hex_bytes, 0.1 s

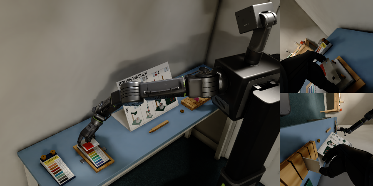R 475 1054 1533, -49 71 51, -72 0 -69, 19, tips 13 24 105, 20 55 105, 6 55 106, -8 33 56, -18 33 50. L -189 1099 1075, -1 100 -4, 75 4 67, 76, tips 13 5 104, 20 -84 105, 5 -83 105, -8 -35 48, -18 -34 44. Base. Camera 1157, 5 58 81, 100 -8 0

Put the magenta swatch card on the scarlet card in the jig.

83D800843800800800C4080080080080080080080080080080080080080080080083080180A7F08187E93D9800800800800800800800800800800800800800800800800800800
